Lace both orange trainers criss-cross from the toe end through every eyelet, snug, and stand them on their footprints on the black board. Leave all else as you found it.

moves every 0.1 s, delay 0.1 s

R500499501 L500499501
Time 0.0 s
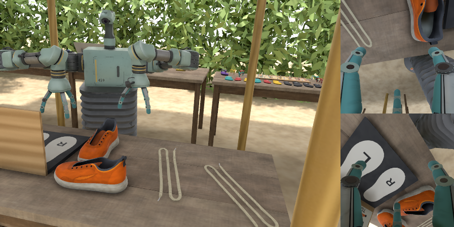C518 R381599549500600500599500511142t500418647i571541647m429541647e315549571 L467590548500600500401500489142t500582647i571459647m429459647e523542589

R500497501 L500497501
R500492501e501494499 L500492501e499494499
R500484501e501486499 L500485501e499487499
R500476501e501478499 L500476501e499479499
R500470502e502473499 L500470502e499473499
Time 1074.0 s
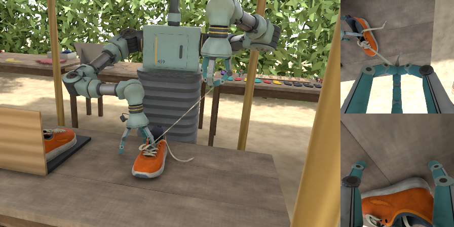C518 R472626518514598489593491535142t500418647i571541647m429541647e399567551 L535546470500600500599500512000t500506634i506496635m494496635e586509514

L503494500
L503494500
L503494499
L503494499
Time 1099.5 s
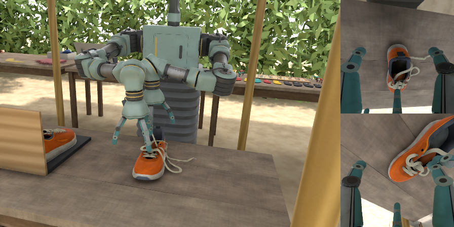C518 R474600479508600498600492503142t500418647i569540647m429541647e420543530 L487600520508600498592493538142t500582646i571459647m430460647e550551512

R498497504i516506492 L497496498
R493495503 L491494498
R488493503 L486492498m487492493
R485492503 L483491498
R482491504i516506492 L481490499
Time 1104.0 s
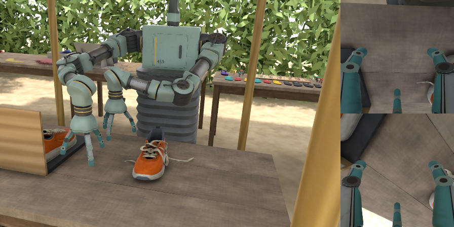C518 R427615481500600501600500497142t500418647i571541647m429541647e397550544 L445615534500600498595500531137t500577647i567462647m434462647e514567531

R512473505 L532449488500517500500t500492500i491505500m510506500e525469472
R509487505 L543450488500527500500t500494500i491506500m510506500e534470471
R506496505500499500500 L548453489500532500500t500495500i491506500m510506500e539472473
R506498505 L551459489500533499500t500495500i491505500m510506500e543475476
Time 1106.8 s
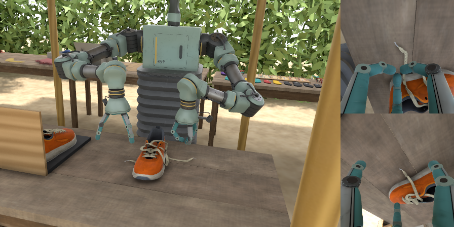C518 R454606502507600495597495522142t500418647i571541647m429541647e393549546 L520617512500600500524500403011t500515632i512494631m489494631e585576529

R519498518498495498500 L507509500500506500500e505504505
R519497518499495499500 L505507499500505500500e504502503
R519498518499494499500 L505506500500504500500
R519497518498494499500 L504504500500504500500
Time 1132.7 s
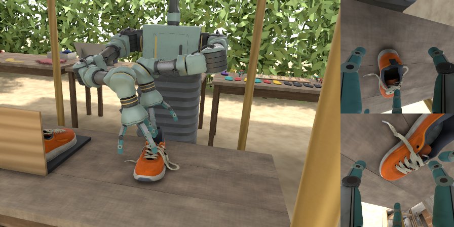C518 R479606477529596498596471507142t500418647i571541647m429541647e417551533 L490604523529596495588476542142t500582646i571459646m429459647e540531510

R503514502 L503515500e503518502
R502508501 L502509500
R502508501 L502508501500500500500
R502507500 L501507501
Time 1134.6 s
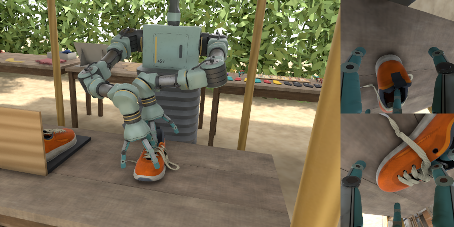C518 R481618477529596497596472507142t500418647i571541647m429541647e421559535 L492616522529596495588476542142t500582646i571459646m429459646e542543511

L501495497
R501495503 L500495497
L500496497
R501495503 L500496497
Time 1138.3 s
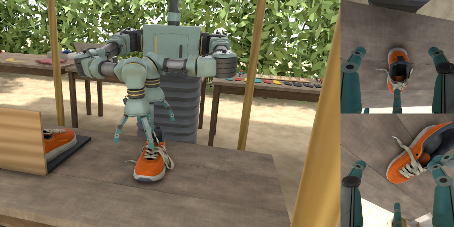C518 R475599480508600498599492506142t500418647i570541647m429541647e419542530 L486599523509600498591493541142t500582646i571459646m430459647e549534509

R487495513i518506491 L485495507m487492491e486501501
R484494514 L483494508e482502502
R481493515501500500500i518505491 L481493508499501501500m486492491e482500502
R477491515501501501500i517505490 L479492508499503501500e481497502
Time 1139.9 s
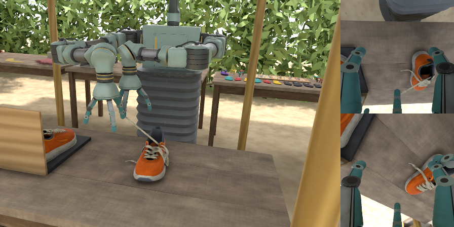C518 R443590496503600498600497493142t500418647i570540647m429541647e390533546 L459590536503600498596497529142t500582646i571459646m429459646e524529514

R477506516501503502500i520507489 L480506506499504502500m484490491
R480520515501503502500 L483520505500504502500
R483531513502503501500 L486532503500504502500
R486537512502503501500i519506487 L488538503500503502500
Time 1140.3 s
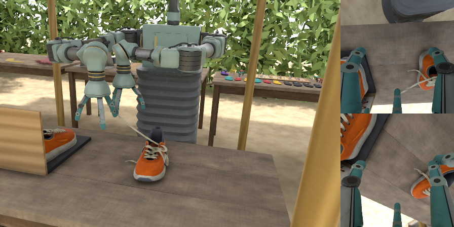C518 R434591500500600498599499488142t500418647i571541648m429541647e384534551 L452591540501600498597499524142t500582646i571459646m430460648e518532517

R491545509i519507486 L492545501m483489489
R496553508i519507485 L495554500499501501500e499550513
R499560506i519507484 L498560499m483489489e501554515
R500561505 L499561499e503553517
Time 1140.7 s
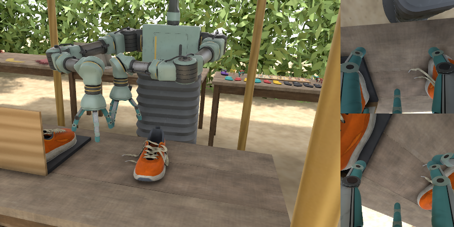C518 R429605502499600499599501485142t500418647i569540647m429541647e383543555 L449606541500600499598500522142t500582646i571459646m429459647e516545520

R501556505i521508488 L500555498e503545517
R502546504 L500545499
R500530499i520508491 L503528503
R498515492i520508491 L506513509
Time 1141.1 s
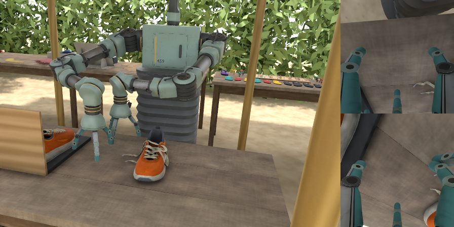C518 R428624502499600500599501485142t500418647i571540643m429541647e385555557 L448625542500600499598500521142t500582646i571459646m428458647e516561526

R496503487i518507492 L508502514m486491490
R495497485i513505494 L508496516
R496491488i506502497 L507490514m493495494
R497483492i497499503 L504483510m500500499
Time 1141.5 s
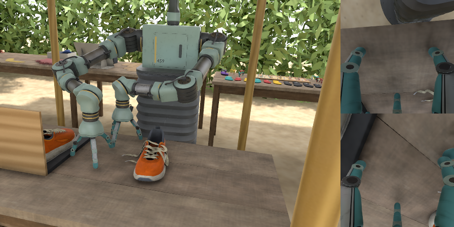C518 R427628499500600501599500486142t500418647i587547637m429541647e388557556 L450628545500600498598501521142t500582646i571459646m418452640e518563527

R499471497i486495509 L502471505m511507506
R500462500i484494509 L501462503m512508508
R501468501i487495507 L501468502m510506506
R501481501 L502481501
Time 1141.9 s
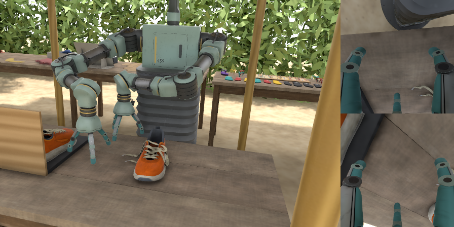C518 R426620497500600500599500486142t500418647i578544643m429541647e387552554 L451620548499600498598501521142t500582646i571459646m423456643e517557524

R501493501 L502494501
Lm501501501
L501499501
hold
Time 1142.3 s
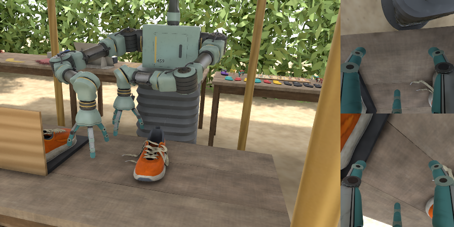C518 R426616497500600500599500486142t500418647i571541647m429541647e386550554 L451616548500600498598501521142t500582646i571459646m428459646e516553523

hold
R509481501t500509500i493496500m507496500 L505482495e504492495
R515468501500499500500t500512500i489494500m510494500 L509467489
R516469504500494500500t500510499m509494499 L514467486500503501500
R511485508500490500500t500508499i492495499m509495499 L518480487500505501500
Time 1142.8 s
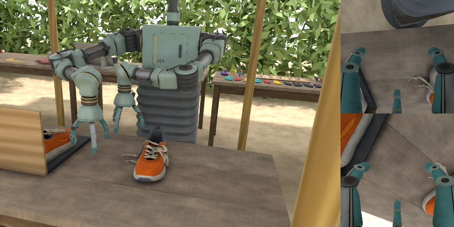C518 R428610496500600500599500486128t500428647i562536647m437536647e386547553 L452610545499600498598501521142t500582646i571459646m429459647e517551521

R507500511500486500500t500506500i491495500m510495500 L519493490500507501500
R506505511500484500500t500505500i490495500m511494500 L518497490499508501500
R507506511500483500500t500506500i490494500m511494500 L518498491499508501500
R508506511500483500500t500507500i491494500m510494500 L518498491499508501500
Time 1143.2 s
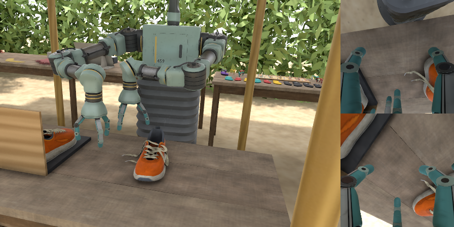C518 R431609500500600500600500503106t500436647i552530647m449530647e386546553 L458607541498600498599502513142t500582646i571459646m429459647e524548517

R509505510500484500500t500508500i490494500m510494500 L519498491499508501500
R510505510500484500500t500508500i490494499m510494497 L519498491499508501500e521507496
R511505509500484500500t500508500i490494495m510494493 L519498491499508501500
R511505509500484500500t500509500i489494490m511494489 L519498490499508501500
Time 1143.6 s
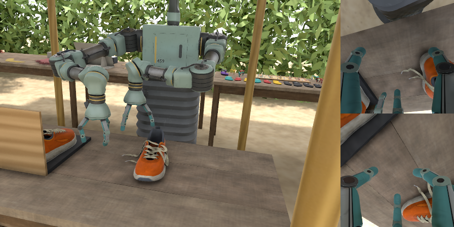C518 R434611503500600500598500522080t500446647i540523646m462522645e386548554 L464607538496600497600504504142t500582646i571459646m429459647e531548515

R511504509500484500500t500508500i489494487m511494489 L519498490499508501500
R512504509500484500500t500511494i490495491m510494493 L519498490499508501500
R512504508500484500500t500512490i491495495m509494497 L519498491499507501500
R512504507500484500500t500512488i491495499m509494499 L519498491499507501500
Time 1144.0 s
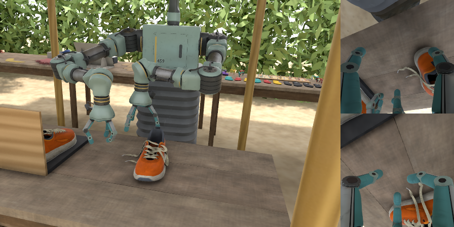C518 R437613505500600500592500540051t500458644i526515633m475515633e387551554 L470607534495600497600505494142t500582646i571459646m429459647e538550514

R512503507500484500500t500512491i489494499m510494499 L519498491499508501500
R513503507500484500500t500509495i491495500m505497500 L519498491499508501500
R513503507500483500500t500507498i495497500m505497500 L518498491499508501500e522507500
R513503507500483500500t500505500i497498500 L518497491499508501500e522508501
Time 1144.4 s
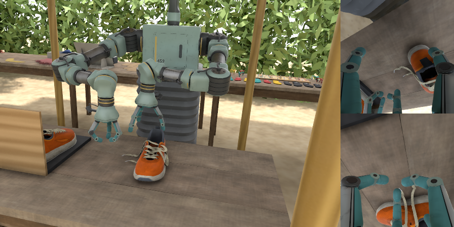C518 R441615507500600500583500556026t500473633i515509633m485509633e388553553 L476606530493600496599506485142t500582646i571459646m429459647e546551513

R513503506500484500500t500505500m502499500 L518498490499508501500
R513503506500484500500t500507500 L519498491499508501500
R514503506500484500500t500506500 L519498490499507501500
R514503506500484500500t500505500 L519498491499507501500
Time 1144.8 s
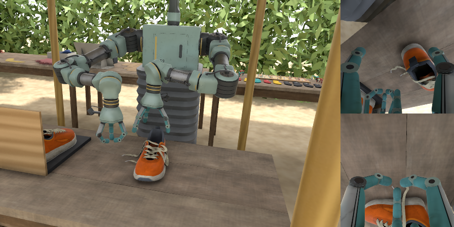C518 R445617509500600500570500571018t500480633i513508633m487507633e390555552 L482606527492600496597507476142t500582646i571459646m429459647e553553513

R514503505500484500500t500501499i499499499m502499499 L519498491499508501500
R513503505499484500500t500502498i496497497m504498497 L519498491498508501500
R513502505499484500500t500501500i499499499m501499499e510510497 L519498490498508501500
R514502505500483500500t500503499i497498498m503498498 L518498491498508501500
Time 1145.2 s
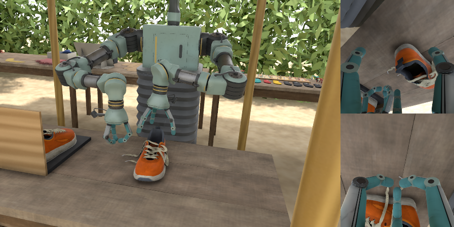C518 R450618510500600500555500583012t500483631i511506631m489506631e392557551 L488606523490599495594508467142t500582646i571459646m429459647e561554513

R514502505500484500500t500504498i496498497m504498497 L518498491499508500500
R514502505500484500500t500501501i502502502m498502502 L518498491499508500500
R514502505500484500500 L518498490499507501500e520506506
R514502505500483500500 L519498491498507501500e521508507
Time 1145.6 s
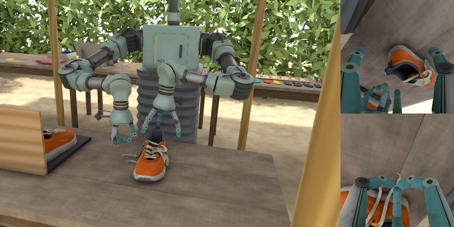C518 R454619511500600500538500592009t500486631i510506631m490506631e395560550 L494605519489599495591508458142t500582646i571459646m429459647e568554514

R513502505500484500500i502501501m498501501 L519498491498508501500
R514502505499484500500 L519497491498508501500
R514502504499484500500 L518498491499508501500
R514502504500484500500 L518498491499508501500
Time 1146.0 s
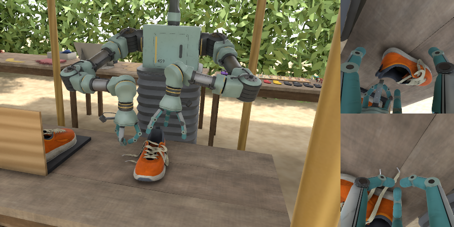C518 R459620513500600500520500598014t500485633i513508633m487508633e398561549 L500605516487599494586508450142t500582646i571459646m429459647e576556516

R513502504500484500500 L518498491498508500500
R513502504500484500500 L517498491498507500500
R509501504 L512498494
R505499503500494500500
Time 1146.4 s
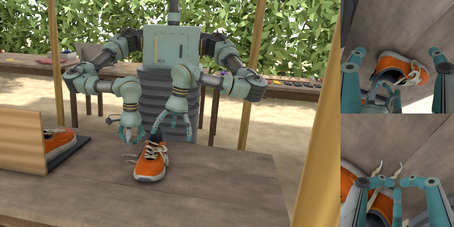C518 R463622513500600500501500600014t500485633i513508633m487508633e401563547 L505605512486599494581508442142t500582646i571459646m429459647e582557518

hold
R500498501
hold
hold
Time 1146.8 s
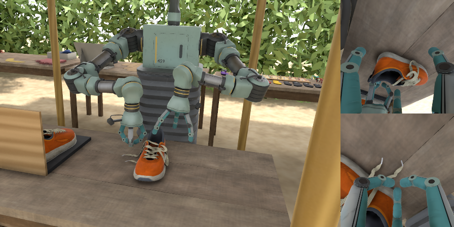C518 R464622514500600500498500600014t500485633i513508633m487508633e402563547 L506605512486599494581508442142t500582646i571459646m429459647e584557518

hold
R500517502500497500500
R500533503500495500500
R500536504500495500500
R500524503
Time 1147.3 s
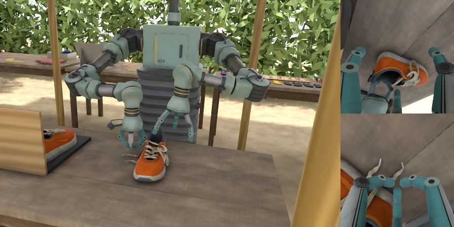C518 R464628514500600500495500600014t500485633i513508633m487508633e403567548 L506605512486599494581508442142t500582646i571459646m429459647e584557518

R500512501
R500508501e504510504
hold
R500502501
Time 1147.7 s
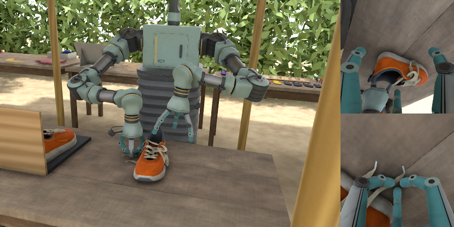C518 R464634514500600500493500600014t500485633i513508633m487508633e404572551 L506605512486599494581508442142t500582646i571459646m429459647e584557518

hold
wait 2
Rt500504500i496498500m504498500
Rt500505500i496497500m504497500
Rt500505500i496497500m505497500
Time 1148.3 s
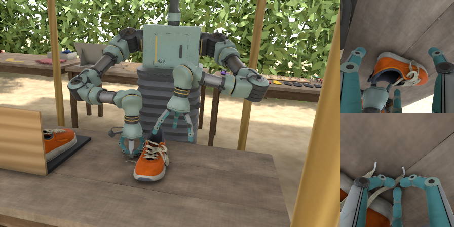C518 R464634514500600500493500600012t500486633i512507633m488507633e404573551 L506605512486599494581508442142t500582646i571459646m429459647e584557518

Rt500505500i495497500m505497500
Rt500505500i495497500m505497500
R500499501t500505500i495497500m505497500
R500500501t500506499i495497499m505497499
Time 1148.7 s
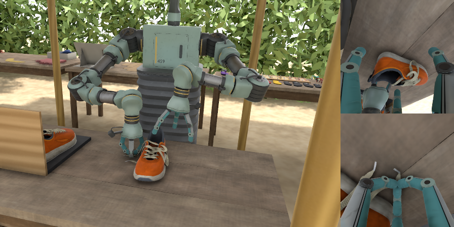C518 R464634514500600500493500600000t500492633i507504634m493504633e404573551 L506605512486599494581508442142t500582646i571459646m429459647e584557518

Rt500501499i494496498m502499498
R500501501t500503498i496497497m504498497
R500500501t500506496i493495494m507496494
Rt500507495i491495493m509495493
